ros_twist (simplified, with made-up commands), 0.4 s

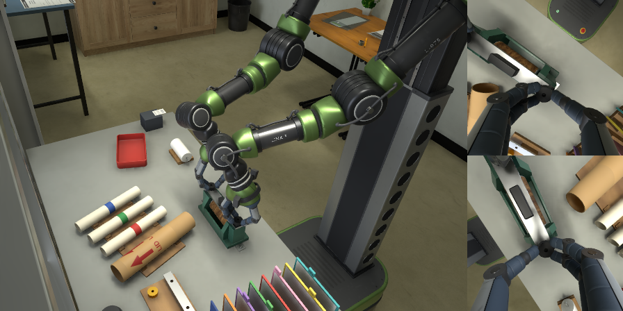R 556 -78 98, 12 7 -99, 93 -36 8, 15, tips 0 -17 145, 12 16 146, -12 14 146. L 559 76 97, -4 -11 -99, -49 87 -8, 14, tips 0 16 145, 12 -15 146, -12 -15 146. Base. Camera 1007 665 921, -44 -63 -63, -85 53 7

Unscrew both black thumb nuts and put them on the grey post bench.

right_twist: {linear: {x: 0.003, y: -0.001, z: 0.000}, angular: {x: 0.01, y: 0.00, z: 2.23}}
right_gripper: {position: 0.000}
right_thumb: {thumb_x: 0.000, thumb_y: 0.000, thumb_z: 0.000}
right_index: {index_x: 0.000, index_y: 0.000, index_z: 0.000}
right_middle: {middle_x: 0.000, middle_y: 0.000, middle_z: 0.000}
left_twist: {linear: {x: -0.003, y: -0.002, z: 0.001}, angular: {x: 0.01, y: 0.00, z: 2.22}}
left_gripper: {position: 0.000}
left_thumb: {thumb_x: 0.000, thumb_y: 0.000, thumb_z: 0.000}
left_index: {index_x: 0.000, index_y: 0.000, index_z: 0.000}
left_middle: {middle_x: 0.000, middle_y: 0.000, middle_z: 0.000}
cmd_vel: {linear: {x: 0.000, y: 0.000}, angular: {z: 0.000}}
